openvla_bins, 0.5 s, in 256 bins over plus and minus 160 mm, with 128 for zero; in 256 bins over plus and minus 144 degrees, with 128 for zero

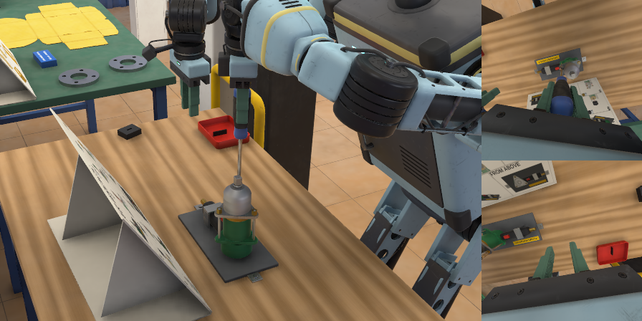R -112 -118 1431, -2 86 51, -45 -46 76, 31. L 3 -90 1205, -2 86 51, -1 51 -86, 29. Base. Camera 849, 2 -86 -51

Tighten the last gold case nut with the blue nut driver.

128 128 128 128 128 128 72 128 129 126 127 159 146 0 128 128 128
